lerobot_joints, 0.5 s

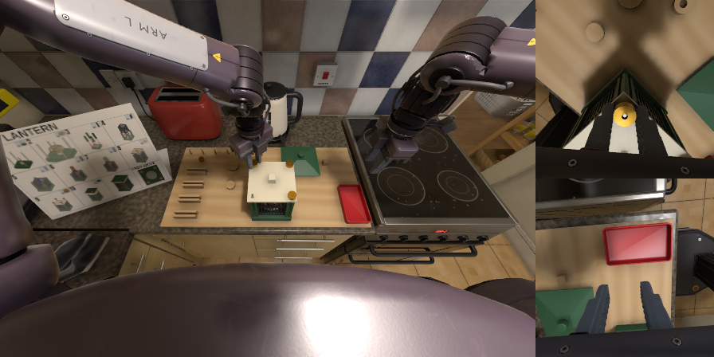R joints 139 56 -135 115 -77 21 50, 434 -298 223, 0 0 -100, -100 0 0, 34. L joints 131 9 -131 103 -49 32 -139, 464 41 193, 0 0 -100, 65 -76 0, 24. Torso joints 840. Base. Head 0 57. Camera 126 -2 627, 54 0 -84, 0 -100 0
{"right_j1.pos": 138.5, "right_j2.pos": 56.4, "right_j3.pos": -135.3, "right_j4.pos": 114.6, "right_j5.pos": -77.4, "right_j6.pos": 21.3, "right_j7.pos": 50.1, "right_grip.pos": 31, "left_j1.pos": 130.8, "left_j2.pos": 9.3, "left_j3.pos": -131.5, "left_j4.pos": 103.1, "left_j5.pos": -48.8, "left_j6.pos": 32.0, "left_j7.pos": -138.7, "left_grip.pos": 22, "t1.pos": 839.9, "forward.pos": 0.0, "left.pos": 0.0, "turn_left.pos": 0.0, "pan.pos": 0.1, "tilt.pos": 57.2}

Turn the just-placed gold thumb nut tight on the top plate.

{"right_j1.pos": 138.4, "right_j2.pos": 56.2, "right_j3.pos": -135.3, "right_j4.pos": 114.5, "right_j5.pos": -77.3, "right_j6.pos": 21.4, "right_j7.pos": 50.1, "right_grip.pos": 31, "left_j1.pos": 129.6, "left_j2.pos": 10.1, "left_j3.pos": -130.2, "left_j4.pos": 102.8, "left_j5.pos": -50.8, "left_j6.pos": 31.4, "left_j7.pos": -133.1, "left_grip.pos": 35, "t1.pos": 840.0, "forward.pos": -0.1, "left.pos": 0.0, "turn_left.pos": 0.0, "pan.pos": 0.2, "tilt.pos": 57.2}
